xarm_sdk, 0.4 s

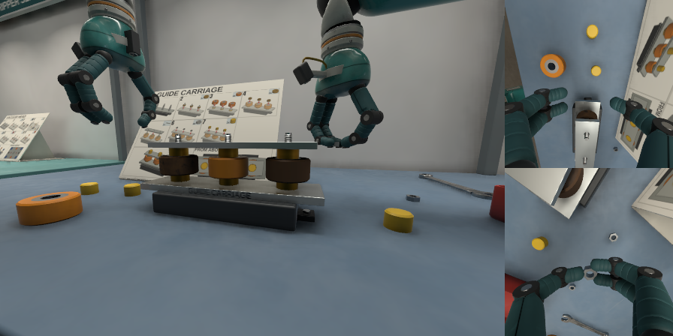R 522 -32 91, 3 -5 -100, 79 61 -1, 9, tips 0 -15 129, 12 10 129, -12 13 131. L 425 321 135, 1 -1 -100, 100 0 1, 58, tips 0 38 136, 12 -37 137, -12 -37 137. Base. Camera 182 25 101, 95 27 -14, 27 -96 0
right.set_servo_cartesian([521.7, -32.4, 90.7, -179.3, 3.2, 127.7])
right.set_gripper_position(63)
right.move_thumb(0.0, -14.7, 129.4)
right.move_index(11.5, 10.2, 129.3)
right.move_middle(-11.5, 13.2, 131.1)
left.set_servo_cartesian([425.1, 321.2, 135.4, 179.7, 0.4, 89.8])
left.set_gripper_position(388)
left.move_thumb(0.0, 37.8, 136.4)
left.move_index(11.5, -36.8, 137.3)
left.move_middle(-11.5, -37.1, 136.9)
base.move(0.0, 0.0, 0.0)

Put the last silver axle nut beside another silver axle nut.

right.set_servo_cartesian([560.0, -96.0, 38.6, -178.7, 4.8, 116.0])
right.set_gripper_position(0)
right.move_thumb(0.0, -11.8, 128.1)
right.move_index(11.5, 8.9, 128.7)
right.move_middle(-11.5, 10.0, 129.8)
left.set_servo_cartesian([425.3, 321.3, 135.6, 179.7, 0.4, 89.8])
left.move_thumb(0.0, 37.7, 136.5)
left.move_index(11.5, -37.1, 137.6)
left.move_middle(-11.5, -37.7, 137.3)
